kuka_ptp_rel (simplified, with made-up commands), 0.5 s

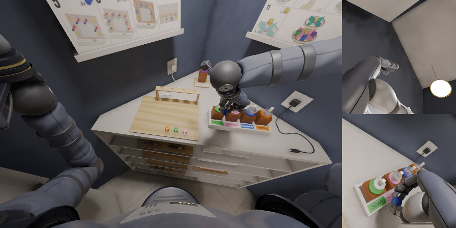R joints 123 42 -120 128 -95 101 -33, 428 -241 1026, 0 1 -100, 37 -93 -1, 13, tips 16 33 124, 24 59 125, 6 62 125, -10 42 57, -22 41 51. L joints 30 12 8 141 -30 1 112, 344 219 1435, 32 -63 70, 20 -68 -71, 96, tips 15 12 123, 21 -106 124, 4 -106 125, -13 -107 122, -28 -104 102. Torso joints 688. Camera 126 -4 1393, 62 -3 -78, -4 -100 0

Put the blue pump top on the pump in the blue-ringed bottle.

R: PTP_REL {A1 4.90, A2 18.64, A3 -4.85, A4 -3.94, A5 -11.19, A6 -0.95, A7 -22.88}
R: GRIP(0.0)
R: SET_thumb({thumb_x 0.1, thumb_y 2.2, thumb_z -1.0})
R: SET_index({index_x -1.0, index_y -1.0, index_z 0.0})
R: SET_middle({middle_x 0.1, middle_y -1.5, middle_z -0.4})
R: SET_ring({ring_x -0.9, ring_y 0.9, ring_z -0.9})
L: PTP_REL {A1 -0.24, A2 -0.16, A3 0.16, A4 -0.02, A5 0.00, A6 0.30, A7 0.00}
SET_torso({t1 1.0})
